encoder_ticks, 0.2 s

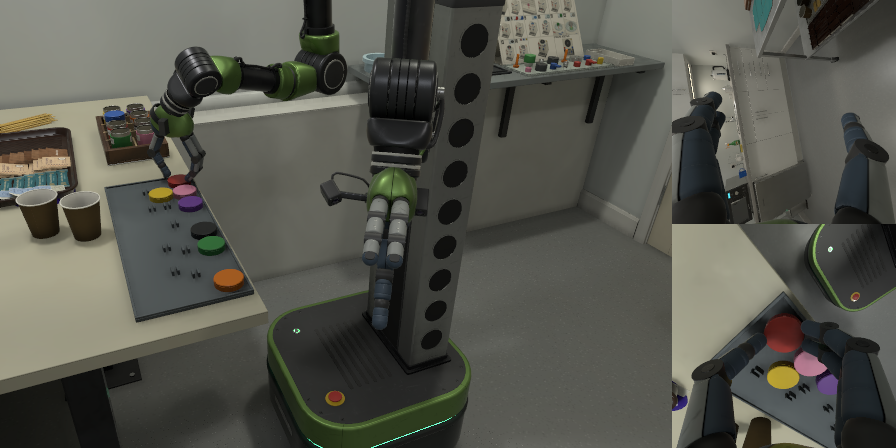R joints -22 -11 117 -33 -83 -125, 418 -146 785, -1 0 -100, -82 58 0, 38, tips 0 -28 146, 12 27 146, -12 27 146. L joints 58 -9 134 0 -102 0, 323 599 952, 48 75 -46, -25 -38 -89, 126, tips 0 75 145, 12 -74 147, -12 -74 147. Torso joints 588. Base. Camera 573 1020 1306, -36 -79 -50, -91 41 3
1793,1920,3374,1671,1105,625,38,0,-28,146,12,27,146,-12,27,146,2703,1946,3568,2050,891,2045,126,0,75,145,12,-74,147,-12,-74,147,588,0,0,2048

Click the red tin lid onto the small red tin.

1792,1919,3368,1670,1111,630,38,0,-28,146,12,27,146,-12,27,146,2703,1946,3568,2050,891,2045,126,0,75,145,12,-74,147,-12,-74,147,588,0,0,2048
